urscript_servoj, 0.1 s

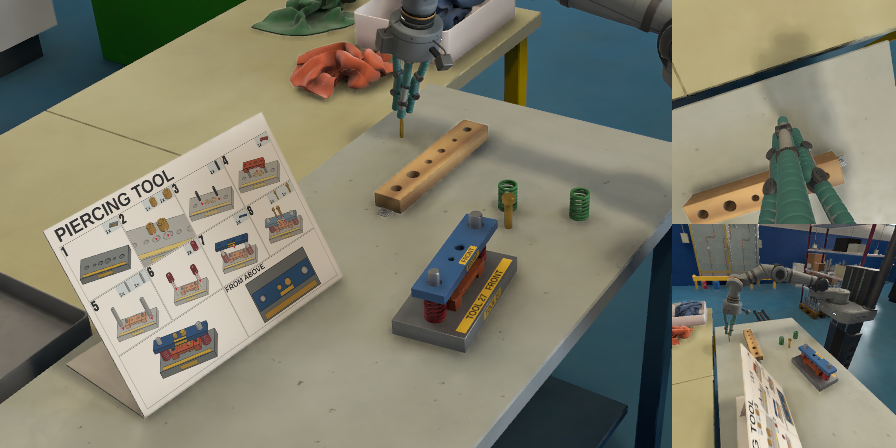R joints 17 -15 70 42 -19 65 -45, 789 -71 69, 23 -3 -97, 42 -90 12, 15. Torso joints 823. Base. Camera -315 1513 1081, 53 -65 -55, -80 -59 -8
servoj([0.2914, -0.2564, 1.2147, 0.7254, -0.3308, 1.1379, -0.7799])
rq_move(226)
set_torso([0.823])
set_base([0.000, 0.000, 0.0000])

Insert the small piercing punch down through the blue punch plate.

servoj([0.3014, -0.2804, 1.1469, 0.7818, -0.3389, 1.1504, -0.7686])
rq_move(242)
